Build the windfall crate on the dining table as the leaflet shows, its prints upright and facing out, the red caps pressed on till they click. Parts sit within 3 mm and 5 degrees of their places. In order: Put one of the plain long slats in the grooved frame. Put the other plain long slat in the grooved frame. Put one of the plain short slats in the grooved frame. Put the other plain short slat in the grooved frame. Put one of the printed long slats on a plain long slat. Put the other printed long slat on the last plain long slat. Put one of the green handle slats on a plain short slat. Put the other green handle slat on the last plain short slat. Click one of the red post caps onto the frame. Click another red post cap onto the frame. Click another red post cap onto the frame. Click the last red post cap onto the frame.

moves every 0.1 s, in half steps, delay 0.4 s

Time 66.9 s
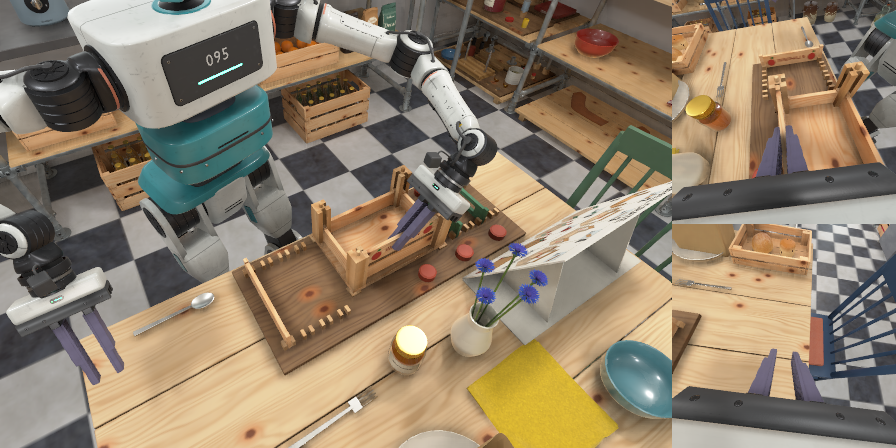C550 R408671308531582451415500448027e320589364 L537674381445576466448500586008e548611473

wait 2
R525506504 L500470500
R551514507 L502436499
R573518515 L508414504502494499500
R585518523 L514410510503488501500
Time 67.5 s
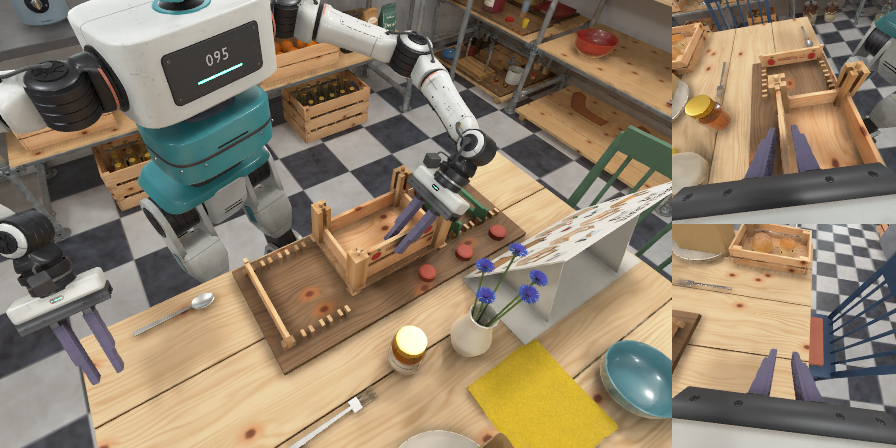C550 R408671308531582451415500448027e320589364 L537674381445576466448500586027e548611473

R593514535 L526434520504476501500
R596512544 L537466527506468500500
R595508553 L540490530506466500500
R591502559e638512422 L542504530506464498500
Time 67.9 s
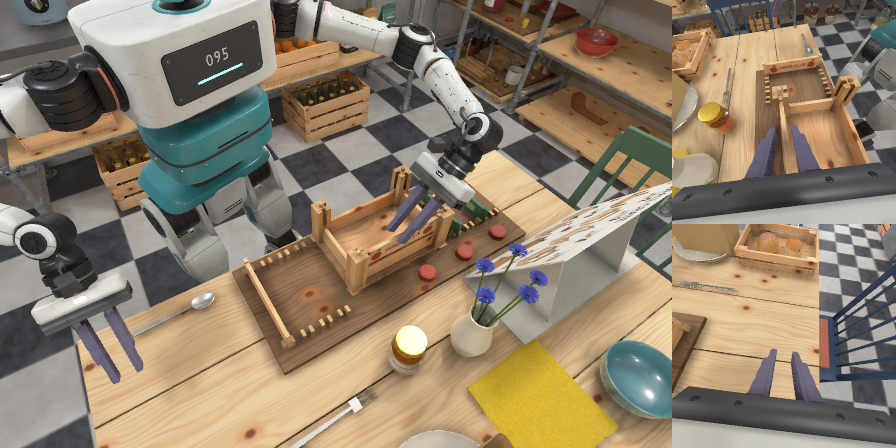C550 R420674311530582451415500448027e331593346 L538660381446577465445500584027e550604477

R583498566 L542510530506464498500
R576494571 L540508530506464500500
R568492573 L540508530508464499500
R564490568e631516486 L543508532508466497500e491484541
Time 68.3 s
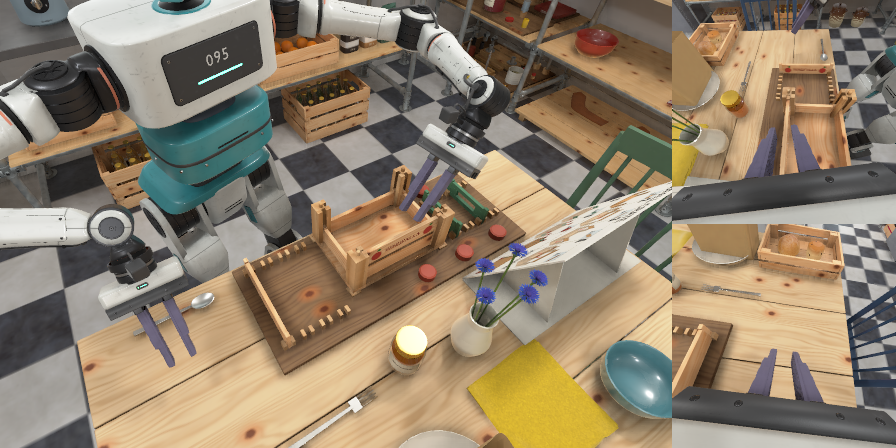C550 R438676319530582451415500448027e351595329 L545653386454578458430497571027e551601486

R564494562e625512498 L543508532506466498500
R565498553 L543506532506464498500
R555502542 L541508532506464498500
R544502529 L542508534508464499500
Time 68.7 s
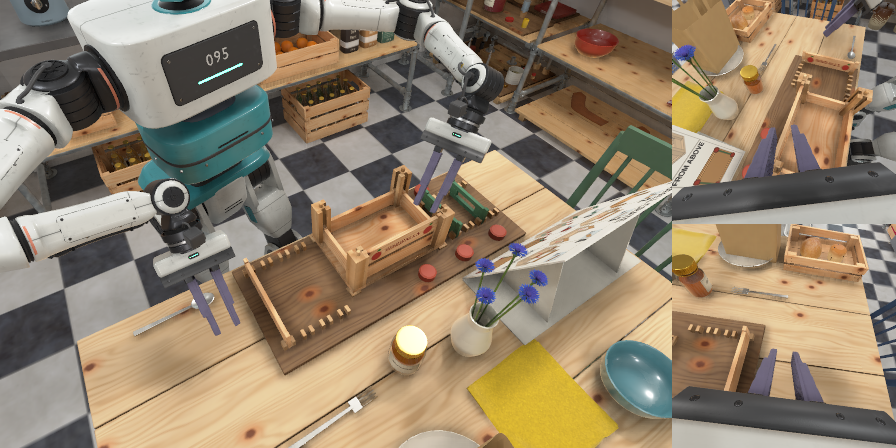C550 R455675334530582451415500448027e381599319 L554655393468581451413495549027e550599496

R525500517500500500500 L542508534508464499500
R508500506 L543508532506464498500
L542508534506466498500
L542506536508466497500
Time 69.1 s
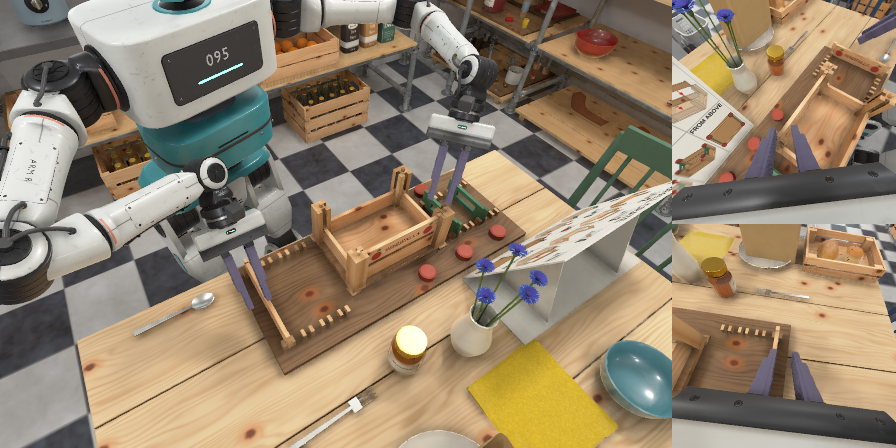C550 R468674346530582451415500448027e405603320 L563657400483584448403495523027e548596505

L542506534508464497500
L542508534508464497500
L542508536506464498500
L540510537506464500500
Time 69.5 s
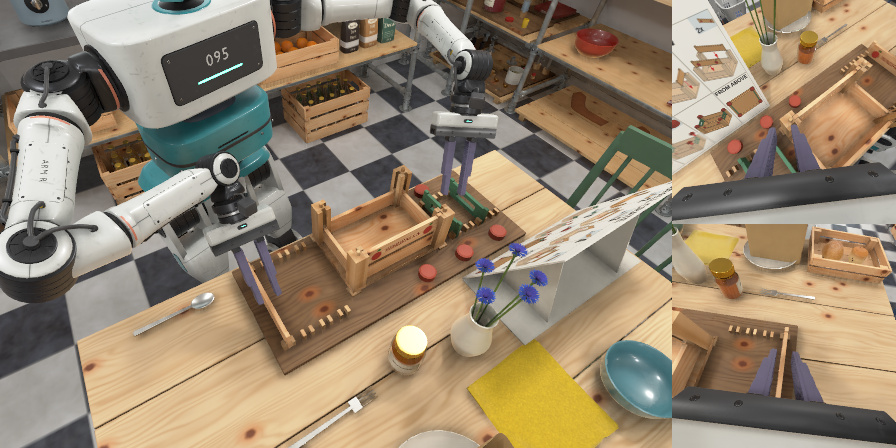C550 R472674348530582451415500448027e409604321 L573658407498587450400495496027e546595511

L540522535508466499500
L537538532508468497500
L522550520504480499500
L507550508502492499500
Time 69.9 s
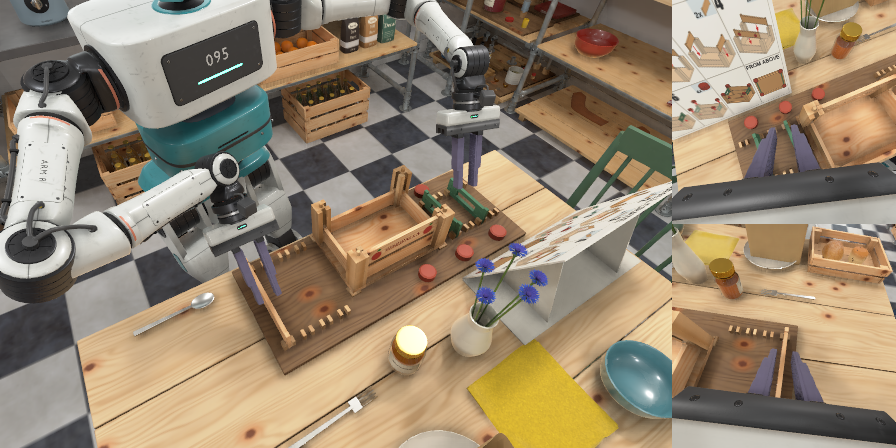C550 R472674348530582451415500448027e409604321 L582660415512589456405497469027e545595514

L503530501
Le500496500
L500500500
hold
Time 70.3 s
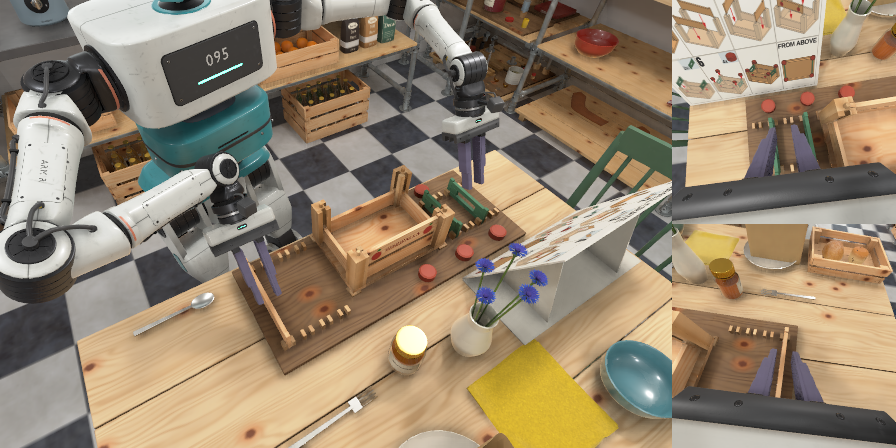C550 R472674348530582451415500448027e409604321 L589667421521591463414500449027e545596514

hold
hold
R500524500
R500550500
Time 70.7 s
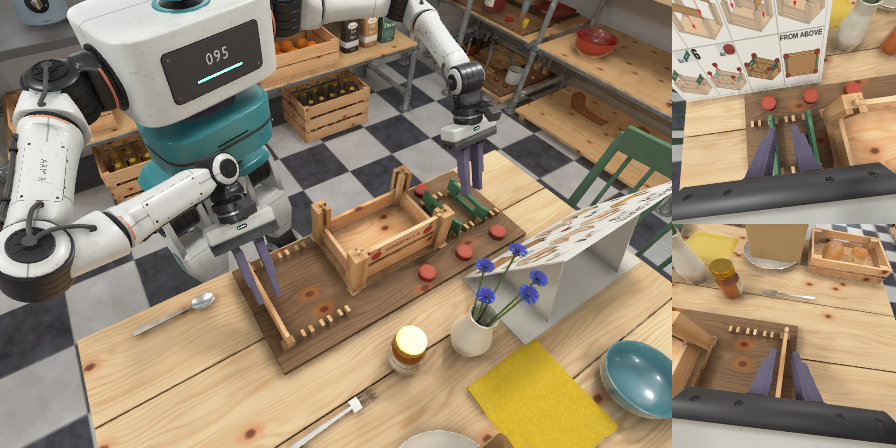C550 R472674348530582451415500448027e409603321 L589671421522591464415500448027e545596513

R498566501
R498564501e508530510
R498550501
R498532501
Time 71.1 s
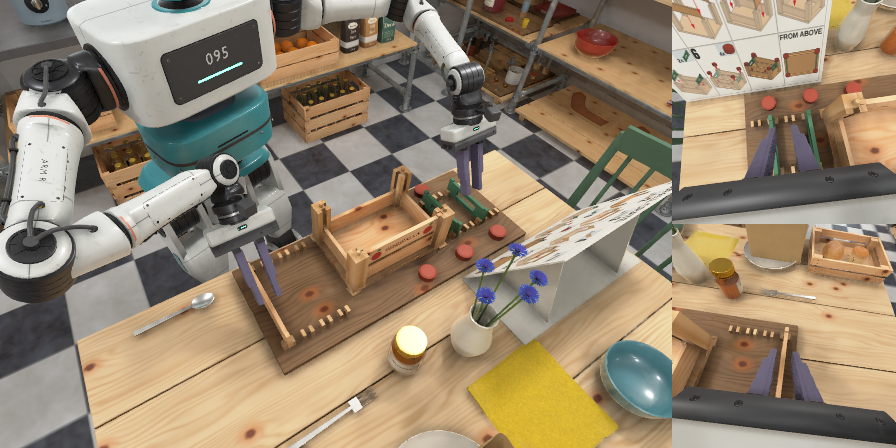C550 R472676348530582451415500448027e409604321 L589671422522591464415500448027e545596513

R500516500
hold
R501500502
R501500502500500500473
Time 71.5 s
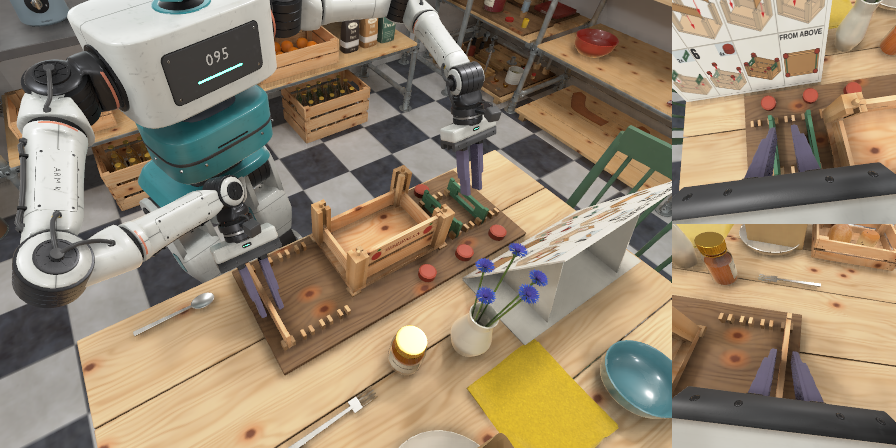C550 R472689348530582451415500448027e410611323 L589671421522591464415500448027e545597514

R500500500
hold
hold
hold
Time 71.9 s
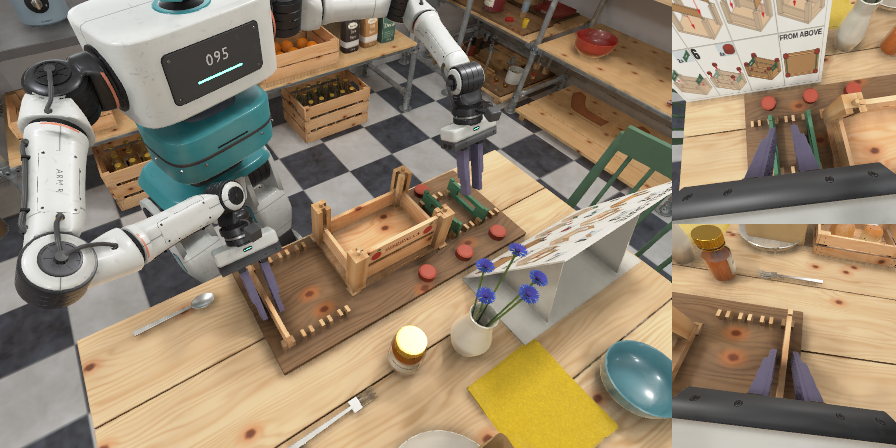C550 R471691348530582451415500448027e410612323 L589671421522591464415500448027e545596514

hold
R500496500
R500480500
R500462500
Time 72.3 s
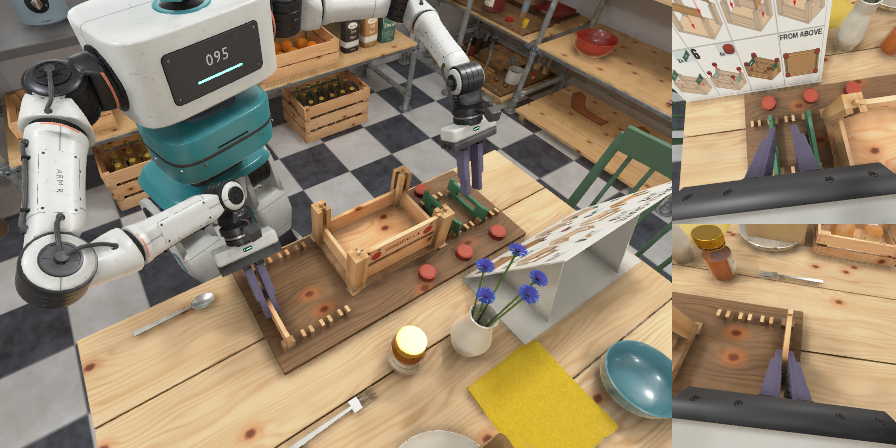C550 R471691348530582451415500448008e410612323 L589671421522591464415500448027e545597514

R500446500
R500432500e499464492
R500420500e501454491
R500412500e499452492
R500410500e500450494
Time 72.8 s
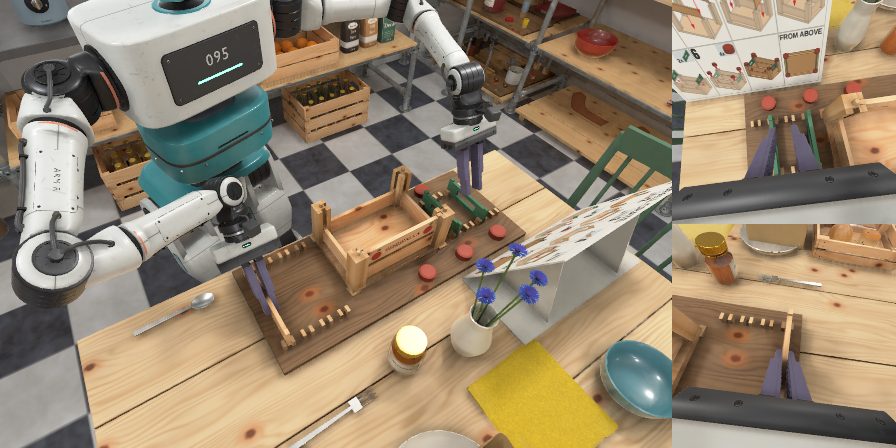C550 R471687348530582451415500448008e409610323 L589671421522591464415500448027e545597514

R499414498e499454496
R499430498e499460498
R500452500
R500474500
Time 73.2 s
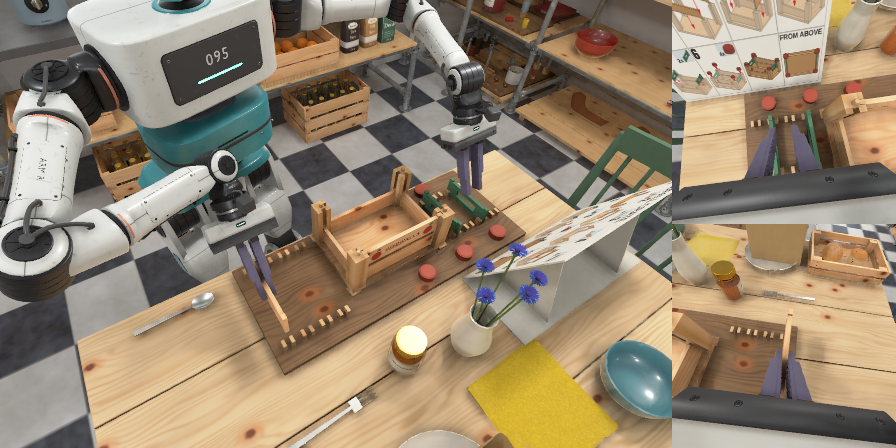C550 R472670348531582451415500448008e409601321 L589671421522591464415500448027e545596514

hold
hold
hold
hold
